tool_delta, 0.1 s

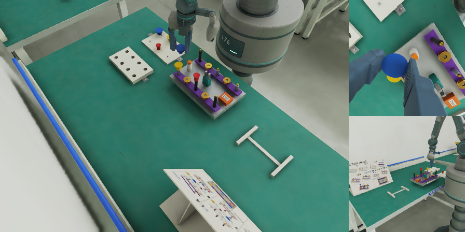R 20 669 748, -1 100 1, 96 1 -27, 38. Base. Camera 1652, -3 84 54, 100 3 0

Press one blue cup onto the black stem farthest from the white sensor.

R460541488499499500490 B500500500
